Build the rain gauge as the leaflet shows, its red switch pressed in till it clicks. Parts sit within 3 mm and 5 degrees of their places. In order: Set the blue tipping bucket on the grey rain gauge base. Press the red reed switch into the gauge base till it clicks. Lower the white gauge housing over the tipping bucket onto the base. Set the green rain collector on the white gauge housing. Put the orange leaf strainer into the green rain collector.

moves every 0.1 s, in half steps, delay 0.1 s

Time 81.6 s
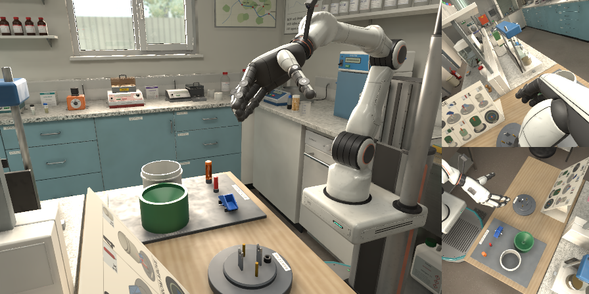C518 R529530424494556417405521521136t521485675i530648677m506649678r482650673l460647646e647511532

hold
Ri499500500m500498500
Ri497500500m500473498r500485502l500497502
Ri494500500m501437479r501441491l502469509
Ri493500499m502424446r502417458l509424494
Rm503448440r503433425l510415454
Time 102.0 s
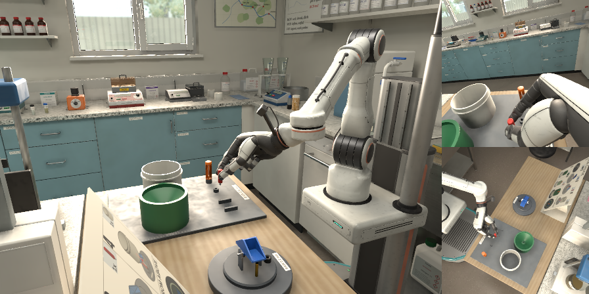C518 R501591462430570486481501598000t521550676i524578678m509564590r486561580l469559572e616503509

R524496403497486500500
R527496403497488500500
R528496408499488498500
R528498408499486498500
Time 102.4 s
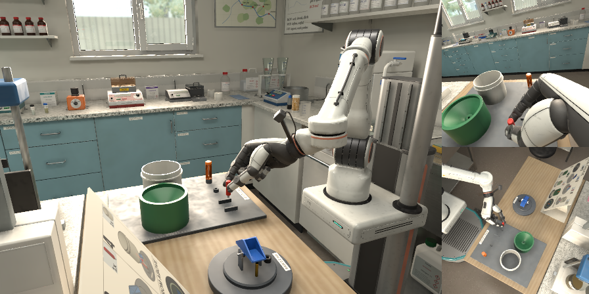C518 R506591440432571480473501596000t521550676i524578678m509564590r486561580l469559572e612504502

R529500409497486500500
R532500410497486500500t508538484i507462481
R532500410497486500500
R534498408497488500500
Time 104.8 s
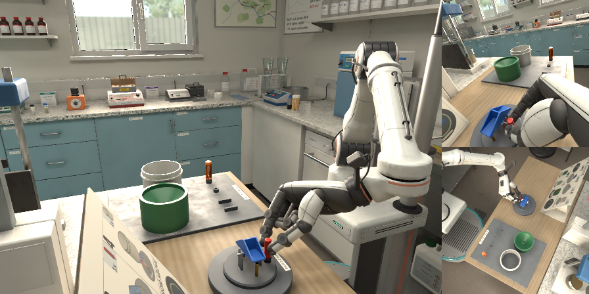C518 R524599387437570466453501588000t523550676i523578678m509564589r486561580l469559572e607513471

hold
R500512503
R500518503
R500526503
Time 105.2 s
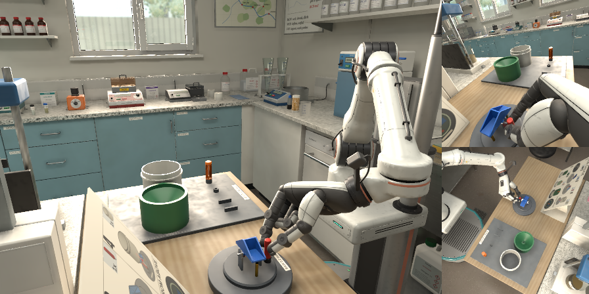C518 R524599387437570466453501588000t523550676i523578678m509564589r486561580l469559572e607513471

R498530501
R498530501t502538483i507462480
R498528501
R498518501
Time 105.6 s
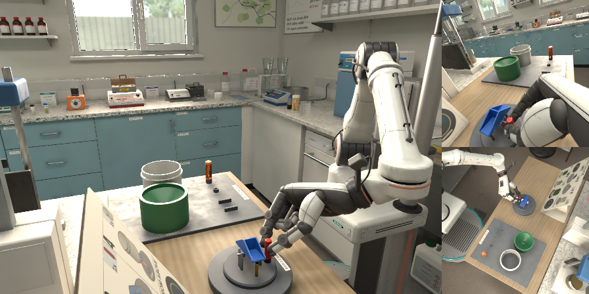C518 R524600387437569465453501588000t524550676i524578678m509564589r486561580l469559572e607513471

R498510501
R498502501
R498494501
R498494501
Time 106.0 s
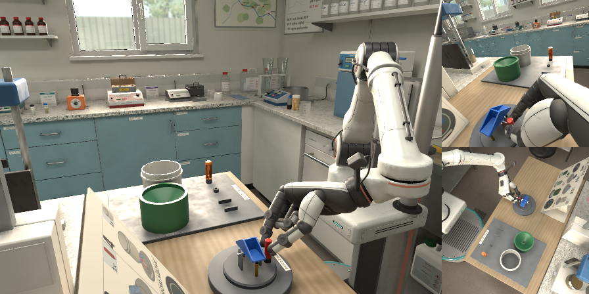C518 R524599387437570466453500588000t523550676i524578678m509564589r486561580l469559572e607513471

hold
R500496503
hold
Rt503529489i505470487
Rt501510497i501490496
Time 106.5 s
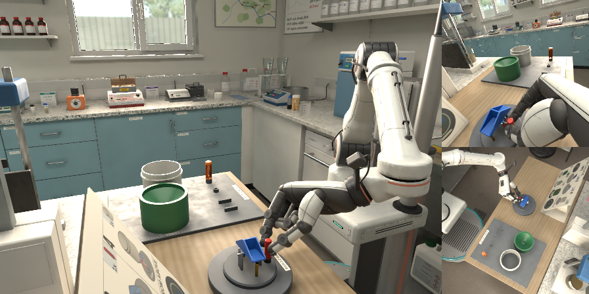C518 R524599387438571466453500588000t522550676i524578678m509564589r486561580l469559572e607513471

Rt500499500i500501500
Rt500499500i500501500
Rt500499500i500501500
Rt501499500i500502500
Rt501495499i500507499m500499502r500499502l500499502
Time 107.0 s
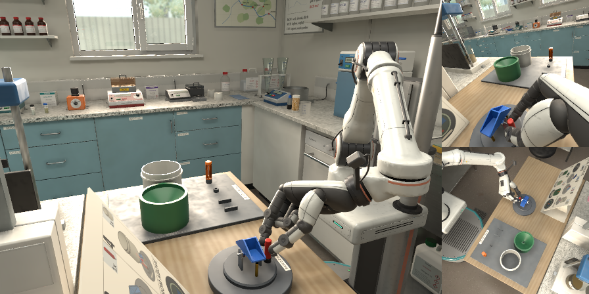C518 R524599387438571466453500588004t521547676i523580678m509564589r486561580l469559572e607513471

Rt500489500i498514499m500501505r500500505l500500504
Rt499491500i498511500m500500507r500499506l500498504
Rt500497501m500496508r500499504l502496505
R501496502m500498509r500496506l501497505
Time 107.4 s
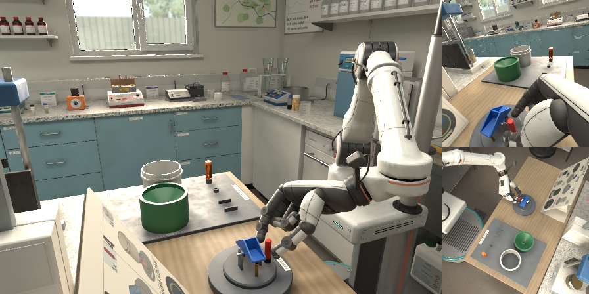C518 R524599387438571466453500588019t521538676i522593678m509564596r486560585l469557577e607513471

R503486503t500502500r500497506l501500503
R507472505m500500503r500498505l501500502
R509458508m500500503r500500503l501500503
R511450507r500501502
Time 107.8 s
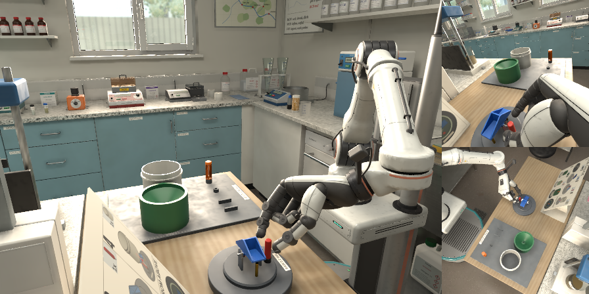C518 R525595388438571466453500588017t522540676i522594678m509561603r486556592l470555581e608512473

R509458505l500500502
R505470503r500500501l500500502
R503486503l500500501
hold
